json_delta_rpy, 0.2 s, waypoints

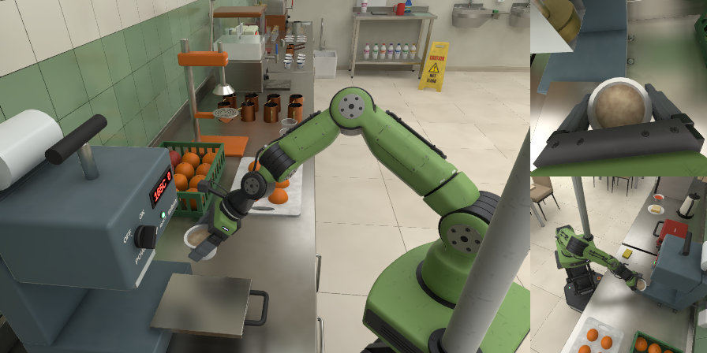R 487 363 136, 39 58 -71, 83 -56 1, 89. Camera -134 627 733, 67 -52 -53, -62 -78 -2

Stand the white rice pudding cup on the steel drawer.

{"arm": {"position": {"x": -48.4, "y": 32.6, "z": 5.4}, "rotation": {"roll": -0.1, "pitch": 0.1, "yaw": 4.0}, "grip": 0.84}}
